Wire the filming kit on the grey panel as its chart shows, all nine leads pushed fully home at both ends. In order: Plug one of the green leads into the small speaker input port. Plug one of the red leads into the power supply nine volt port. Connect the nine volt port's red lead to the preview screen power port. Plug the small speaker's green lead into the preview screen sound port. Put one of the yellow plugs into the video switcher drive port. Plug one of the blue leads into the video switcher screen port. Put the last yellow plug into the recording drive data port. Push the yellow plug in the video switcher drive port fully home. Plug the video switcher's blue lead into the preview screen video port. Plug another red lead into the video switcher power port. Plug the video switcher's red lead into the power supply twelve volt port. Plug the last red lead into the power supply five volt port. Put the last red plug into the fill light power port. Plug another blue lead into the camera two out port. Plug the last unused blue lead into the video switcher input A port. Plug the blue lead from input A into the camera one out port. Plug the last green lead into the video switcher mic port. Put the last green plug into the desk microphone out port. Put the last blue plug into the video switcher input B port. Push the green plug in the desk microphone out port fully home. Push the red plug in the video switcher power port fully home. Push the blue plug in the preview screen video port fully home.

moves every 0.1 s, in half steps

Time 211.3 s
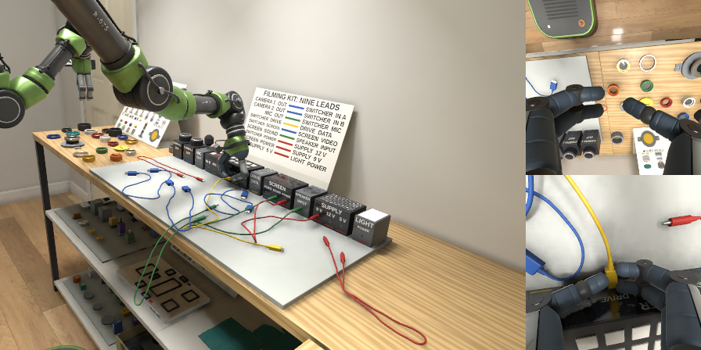C519 R481604534487599507429485569007t500486628i512511630m488510630e433528470 L351555573500600500445500583020t500519630i512482631m488482631e327551499

R498500498
R496500498
R498500496
R498500498
R498500498
hold
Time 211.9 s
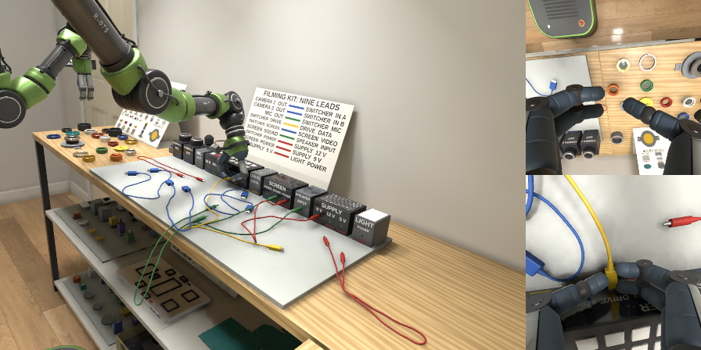C519 R480604534487599508429485569007t500486628i512511630m488510630e432529469 L351555573500600500445500583020t500519630i512482631m488482631e327551499

hold
Rt500508496i500492496m500493497
Rt500503499i500497499m500498499
Rt500499500i500501500m500501500
Rt500498500i500502500m500502500
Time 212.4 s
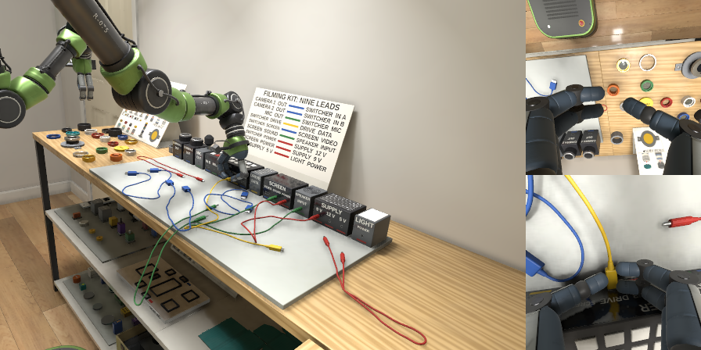C519 R480604534487599508429485569009t500485628i512512631m488510630e432529469 L351555573500600500445500583020t500519630i512482631m488482631e327551499

Rt500497500i500503499m500503500
Rt500497500i500503499m500504500
R500498498
R500498498i500502500
Rt500501499
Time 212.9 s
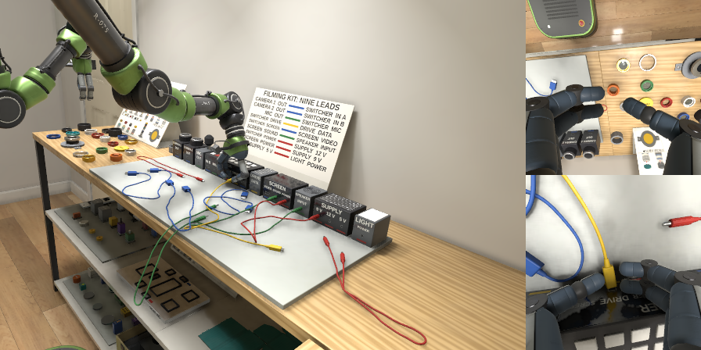C519 R480604534487599508429485569016t500481629i512515630m488515630e432529469 L351555573500600500445500583020t500519630i512482631m488482631e327551499

hold
hold
Rt500501500
hold
hold
hold
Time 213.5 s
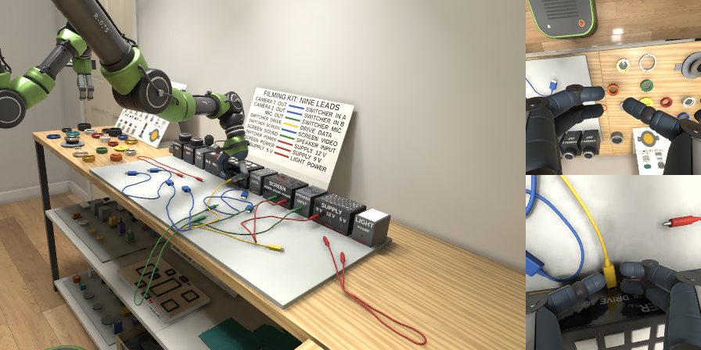C519 R480604534487599508429485569016t500483628i512516630m488515630e432529469 L351555573500600500445500583020t500519630i512482631m488482631e327551499

R498502494496500494500
R496504490493500486500
R494508488489500480500
R494508488487500478500
R494506490
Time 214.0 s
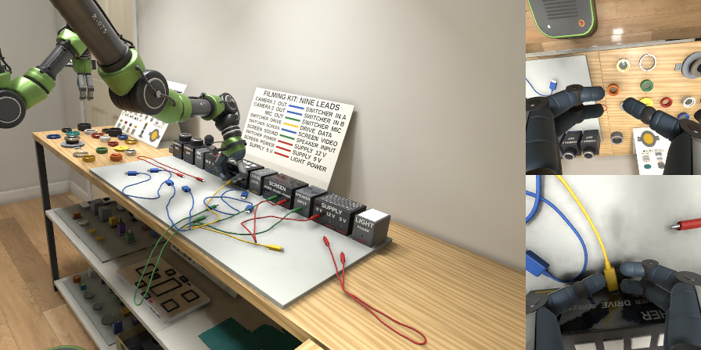C519 R480605533495600503428495569015t500483628i512516630m488515630e430530469 L351555573500600500445500583020t500519630i512482631m488482631e327551499

hold
R498500494i500502500m500502500
R500500496498500498500
Rm500502500
Rt500499501
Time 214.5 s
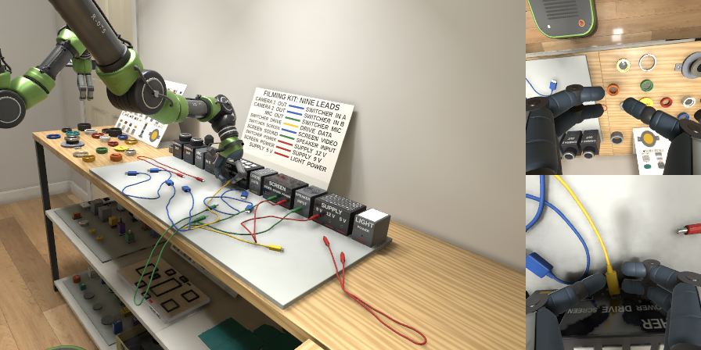C519 R480606532500600500428500569017t500483628i512518631m488517630e429530470 L351555573500600500445500583020t500519630i512482631m488482631e327551499

Rm500501500
Rt500502501i500496500m500496500
Rt500504501i500495500
Ri500495500m500495500
Rt500505500i500495500m500495500
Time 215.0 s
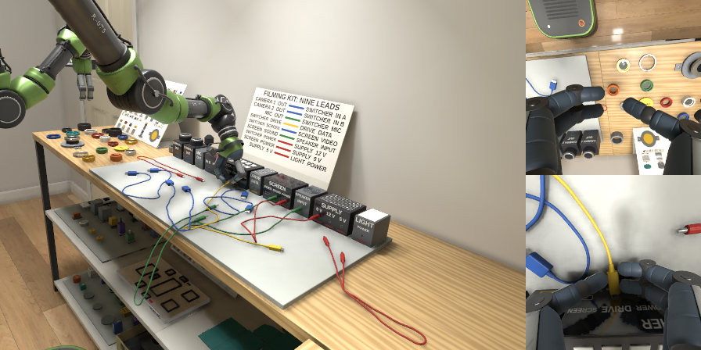C519 R480606532500600500428500569011t500485630i512513631m488514631e429530470 L351555573500600500445500583020t500519630i512482631m488482631e327551499

Rt500499500i500495500m500501500
Rt500499500i500495500m500501500
Ri500495500
Ri500495500
Rt500503498i500499499m500498499
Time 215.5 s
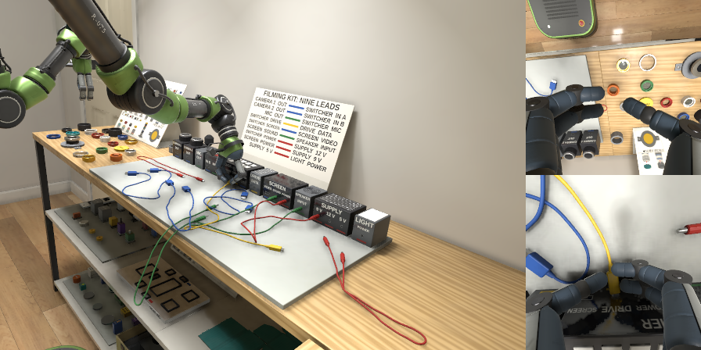C519 R480606532500600500428500569008t500485630i512506631m488514631e429530470 L351555573500600500445500583020t500519630i512482631m488482631e327551499

Rt500506497i500498498m500495498
Ri500499498m500496498
R498496498m500496498
R496494500i500499500
R500494502t500502500m500496499
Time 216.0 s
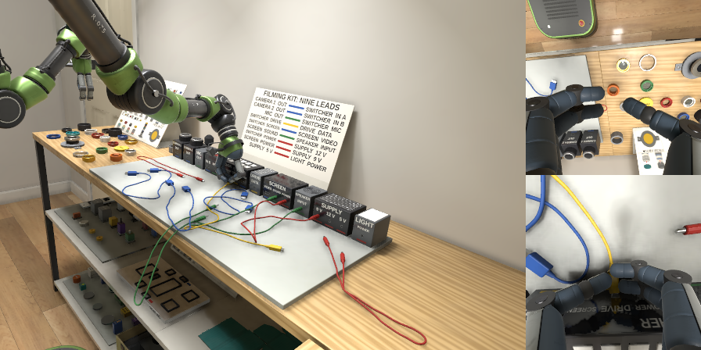C519 R480606532500600500428500569002t500490627i512505629m488512630e429530470 L351555573500600500445500583020t500519630i512482631m488482631e327551499

R502494504t500503499i500499500
R506494506i500498499m500496498
R508496508t500504498i500498499m500495498
R510496508t500504498i500497499
R510496508t500505497m500494497
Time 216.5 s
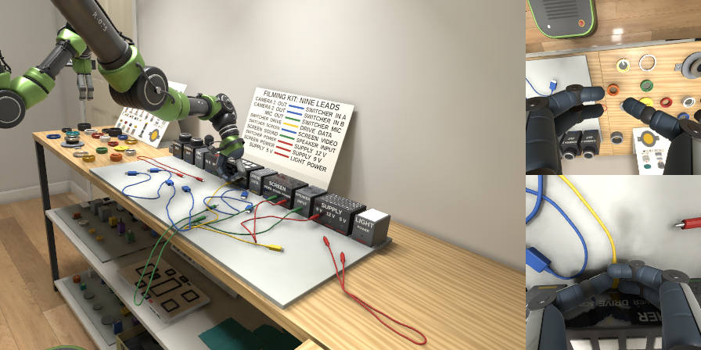C519 R481605534500600500428500569000t500491628i512502628m488512631e429528471 L351555573500600500445500583020t500519630i512482631m488482631e327551499

R510496508t500505497i500498499m500493497
R510498506t500506497i500498499m500492496
R512498508i500498499
R514498511t500507496i500497499m500491496
hold
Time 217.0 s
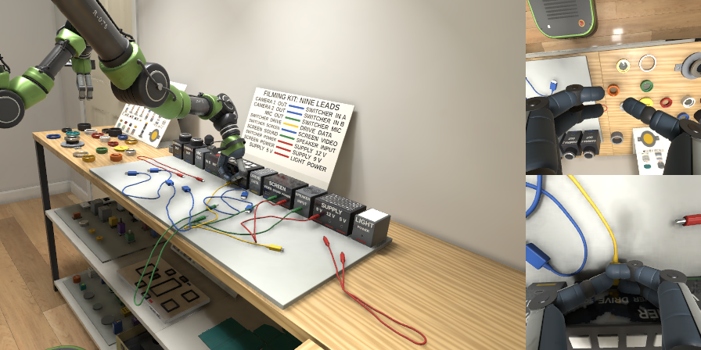C519 R481605534500600500427500569000t500491628i512501628m488512631e431526473 L351555572500600500445500583020t500519630i512482631m488482631e327551499

R512498508t500508495i500497498m500490495
R504498500
R494498492
R490500488
R488500488
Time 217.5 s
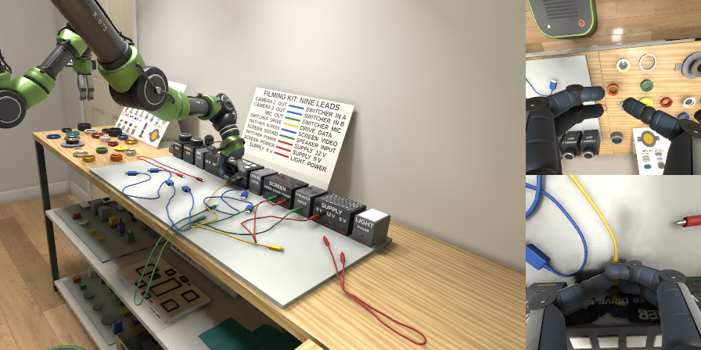C519 R481605534500600500427500569000t500491628i512500627m488512631e430528471 L351555573500600500445500583020t500519630i512482631m488482631e327551499

R490500488
hold
hold
hold
hold
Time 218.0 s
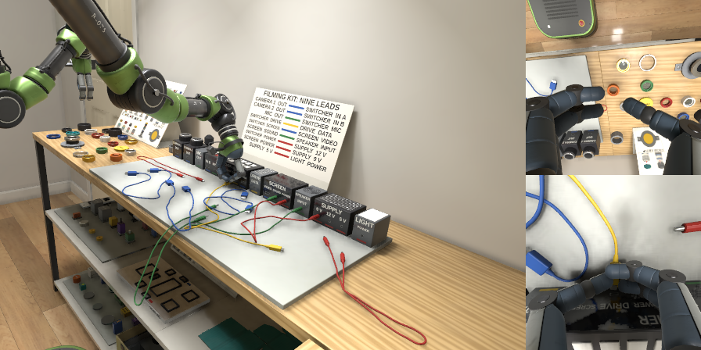C519 R480605533500600500428500569000t500491628i512500627m488512631e429529470 L351555573500600500445500583020t500519630i512482631m488482631e327551499

hold
R494498494
R488498490
R483498483
R479498477500498500500
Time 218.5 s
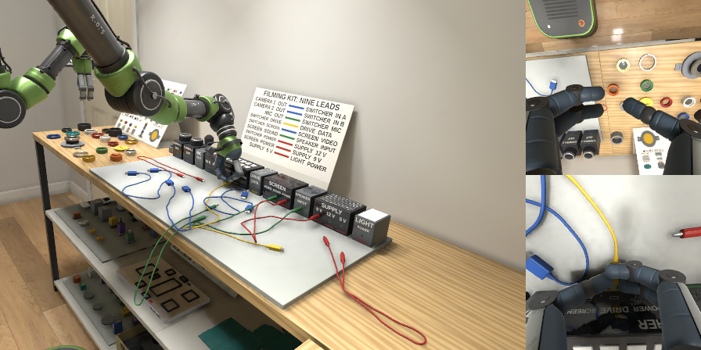C519 R478605532500600500428500569000t500491628i512500627m488512631e428531469 L351555573500600500445500583020t500519630i512482631m488482631e327551499

R475498477500492500500
R473500475500486500500
R473498477500480500500
R473498479500476500500
R477498481500476500500
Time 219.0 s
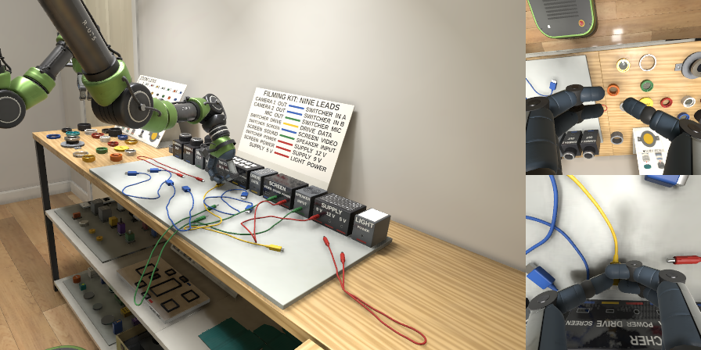C519 R473605528500600500421500561000t500491628i512500627m488512631e423537462 L351555573500600500445500583020t500519630i512482631m488482631e327551499

R479498483500478500500
R483502485500482500500
R486504489500486500500
R490506494502490500500
R492506494
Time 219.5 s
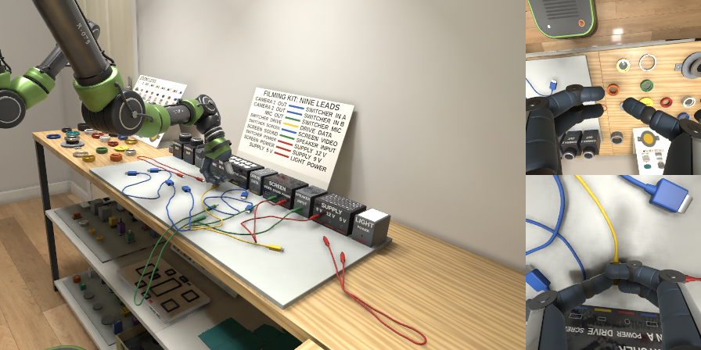C519 R471606526500600500415500552000t500491628i512500627m488512631e420540457 L351555573500600500445500583020t500519630i512482631m488482631e327551499

hold
R498502496500498500500
hold
hold
R500498498
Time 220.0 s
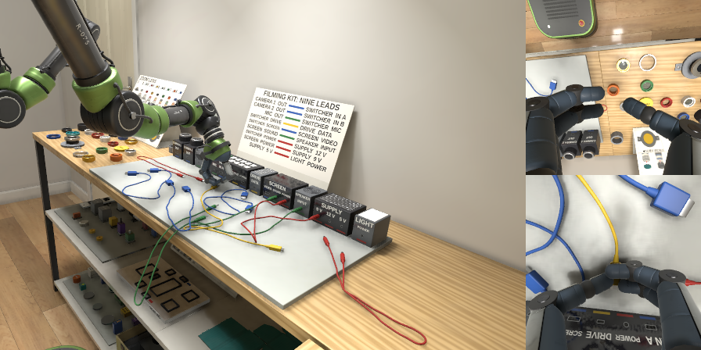C519 R470606525500600500414500551000t500491628i512500627m488512631e419540456 L351555573500600500445500583020t500519630i512482631m488482631e327551499

hold
hold
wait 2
Rt500507496i500498499m500491496
Rt500503498i500499499m500496498
Rt500499500i500501500m500501500
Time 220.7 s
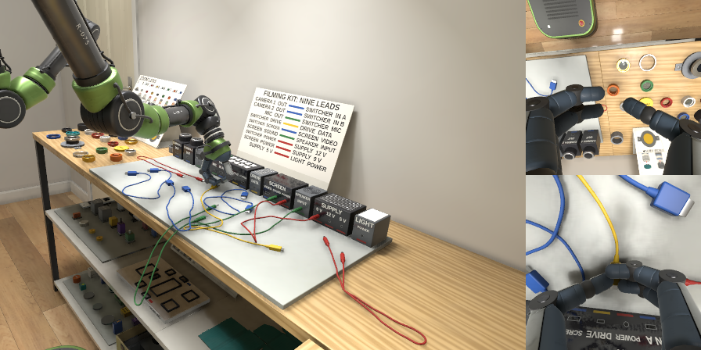C519 R470606525500600500414500551000t500491628i512500628m488512631e419540456 L351555573500600500445500583020t500519630i512482631m488482631e327551499

Rt500498500i500502500m500502500
Rt500497500i500503500m500504500
Rt500496500i500504500m500505500
Rt500490501i500516502m500509500
Ri500516502m500505500
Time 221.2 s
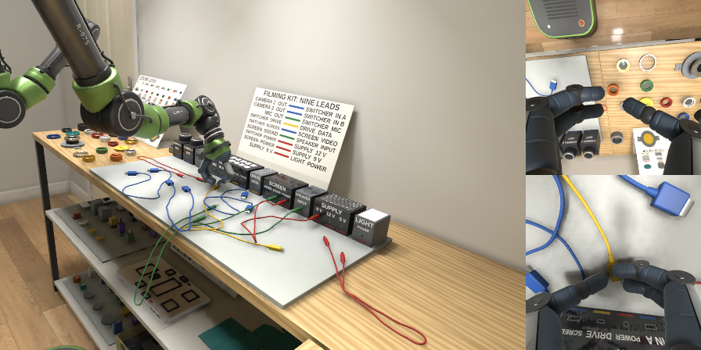C519 R470606525500600500414500551015t500483628i512511629m488519631e419540456 L351555573500600500445500583020t500519630i512482631m488482631e327551499

Rt500494501i500512502
hold
Rt500499501i500503501
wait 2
R498494498
R498490498
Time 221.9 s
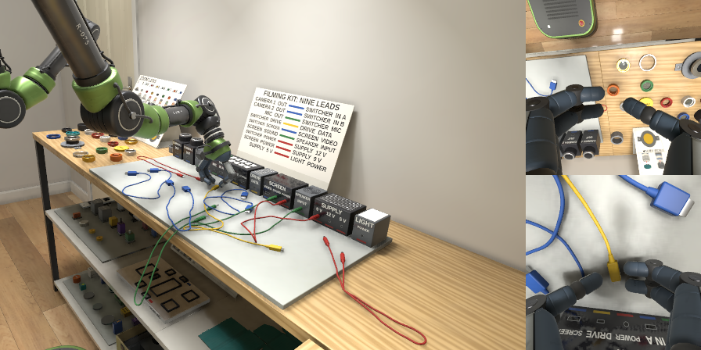C519 R470606525500600500414500551024t500479630i512520630m488520631e419540456 L351555573500600500445500583020t500519630i512482631m488482631e327551499

R498490498
hold
hold
hold
R498498494500494500500m500499500
R496498492500488500500
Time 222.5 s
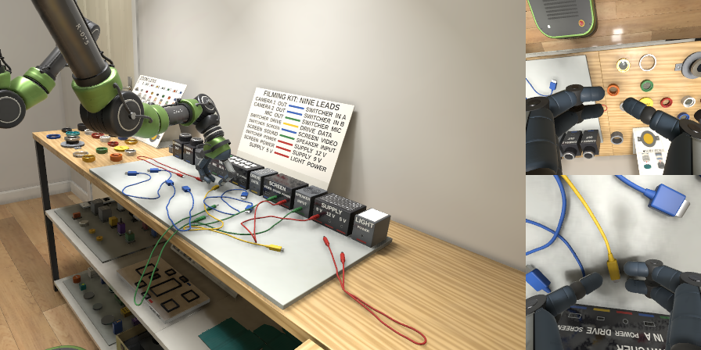C519 R470605525500600500414500551024t500479630i512520630m488520631e419541456 L351555573500600500445500583020t500519630i512482631m488482631e327551499

R494500488500482500500
R494502488500478500500
R494508488500482500500
R496514492500486500500
R496518494
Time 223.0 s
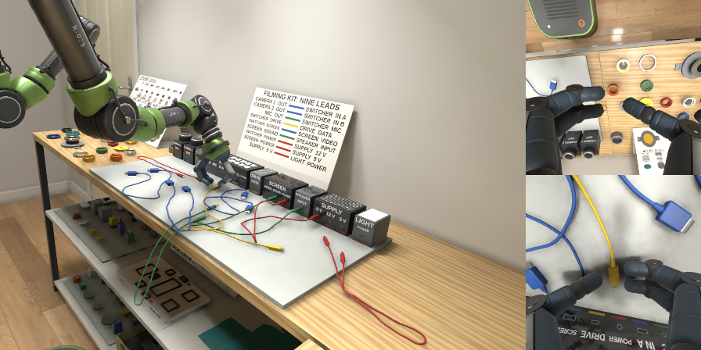C519 R469606524500600500409500540023t500479630i512520630m488520631e418543453 L351555573500600500445500583020t500519630i512482631m488482631e327551499

R498520496
R498516498
R500512498
R500506498
hold
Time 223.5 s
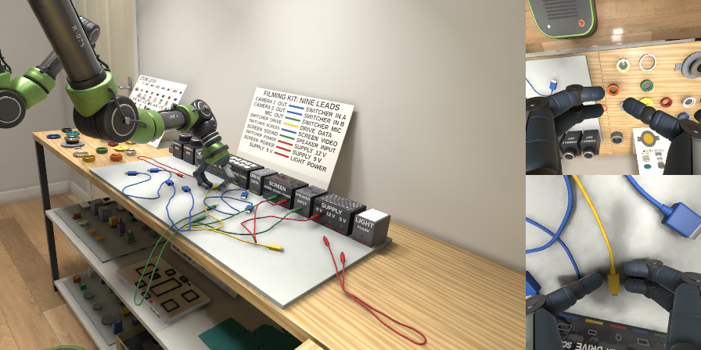C519 R469609523500600499408500539023t500480629i512520630m488520631e417543452 L351555573500600500445500583020t500519630i512482631m488482631e327551499

hold
hold
Rt500505500i500495500m500495499
hold
Ri500495500m500495500
Rt500505500i500495500m500495500
